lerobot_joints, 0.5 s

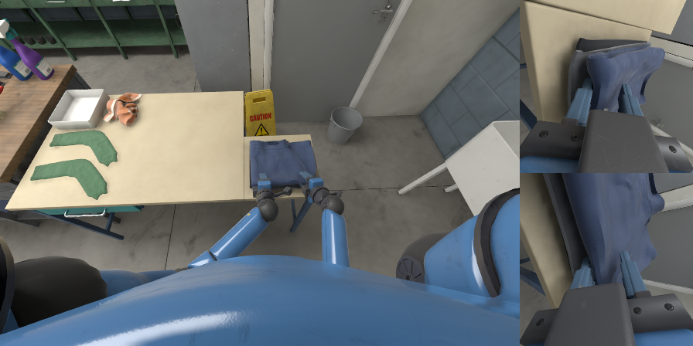R joints 11 -18 104 34 -40 -124, 489 -217 855, 78 20 -59, 60 -1 80, 40. L joints -48 -1 89 -45 -56 153, 491 -43 855, 80 0 -60, 60 0 80, 40. Torso joints 738. Base. Camera 95 -4 1645, 48 -3 -88, -6 -100 0
{"right_j1.pos": 11.3, "right_j2.pos": -17.9, "right_j3.pos": 103.8, "right_j4.pos": 33.6, "right_j5.pos": -39.7, "right_j6.pos": -123.7, "right_grip.pos": 42, "left_j1.pos": -47.9, "left_j2.pos": -0.9, "left_j3.pos": 88.8, "left_j4.pos": -45.4, "left_j5.pos": -56.0, "left_j6.pos": 153.0, "left_grip.pos": 42, "t1.pos": 737.6, "forward.pos": 0.0, "left.pos": 0.0, "turn_left.pos": 0.0}

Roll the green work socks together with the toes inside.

{"right_j1.pos": 12.6, "right_j2.pos": -23.1, "right_j3.pos": 111.3, "right_j4.pos": 32.0, "right_j5.pos": -43.0, "right_j6.pos": -121.9, "right_grip.pos": 42, "left_j1.pos": -51.4, "left_j2.pos": -4.9, "left_j3.pos": 96.8, "left_j4.pos": -43.6, "left_j5.pos": -61.2, "left_j6.pos": 151.1, "left_grip.pos": 42, "t1.pos": 737.6, "forward.pos": 0.1, "left.pos": 0.0, "turn_left.pos": 0.0}
